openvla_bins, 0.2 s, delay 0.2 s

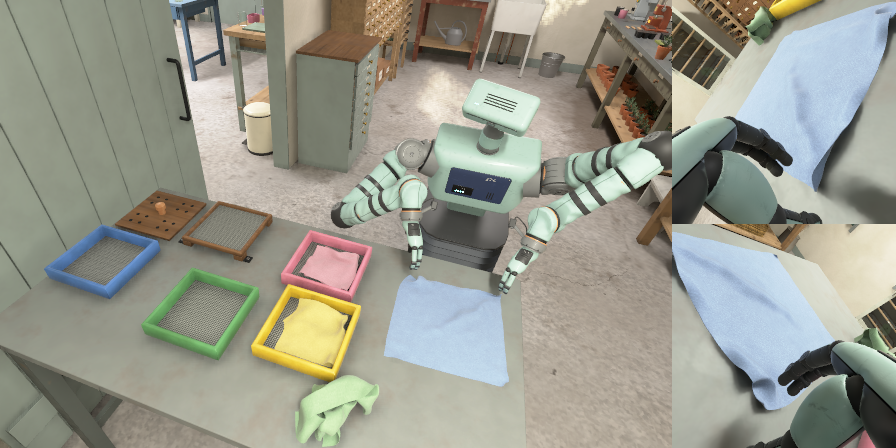R 226 101 1163, -4 77 63, 3 63 -77, 58, tips 13 4 104, 18 75 105, 4 74 105. L 482 166 1103, -5 77 64, 64 -47 61, 46, tips 13 -10 104, 18 -69 105, 4 -69 106. Base. Camera 858, 4 -77 -63

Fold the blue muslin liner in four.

128 126 121 128 127 127 182 128 128 128 128 128 128 128 128 128 128 126 120 128 131 130 146 128 128 128 128 128 128 128 128 128 128 128 128
